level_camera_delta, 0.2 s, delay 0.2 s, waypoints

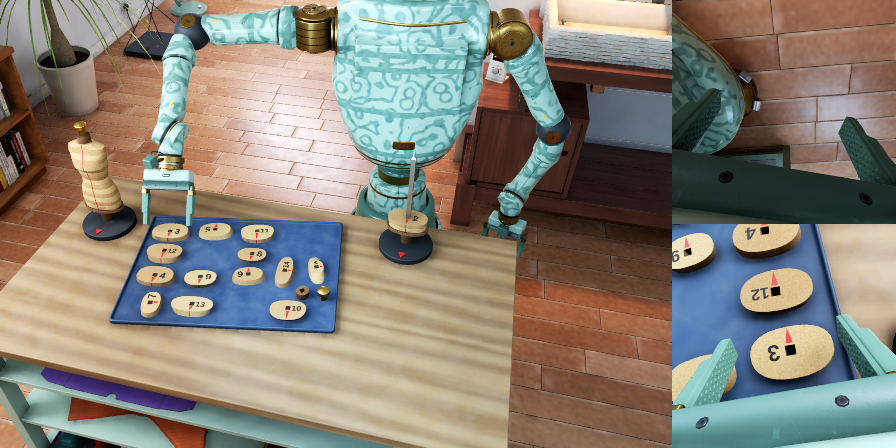R -405 968 1149, -3 76 -64, -100 0 6, 93. L 548 1400 1525, 0 100 0, 85 0 -53, 110. Base. Camera 1862, 0 65 76, 100 0 0

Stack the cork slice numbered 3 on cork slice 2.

R500525501 L500500500 B500500500
